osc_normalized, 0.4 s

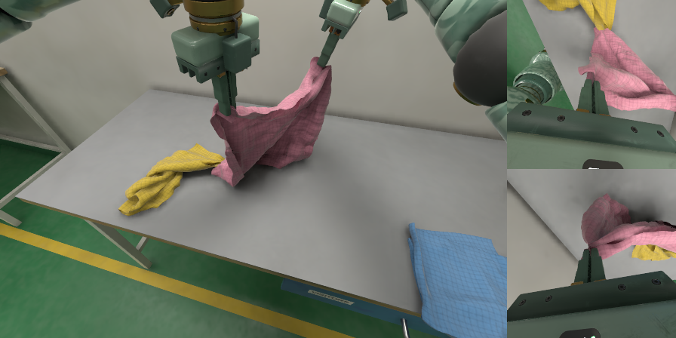R 715 -165 427, 18 16 -97, -87 49 -8, 2. L 514 45 426, 8 -1 -100, 73 -68 7, 2. Base. Head 0 48. Camera 198 0 616, 67 0 -74, 0 -100 0

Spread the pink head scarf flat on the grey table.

[0.000, -0.002, 0.000, 0.000, 0.000, 0.000, 0.99, 0.000, 0.000, 0.000, 0.000, 0.000, 0.000, 1.00, 0.056, -0.579, 0.267, 0.000, 0.000]
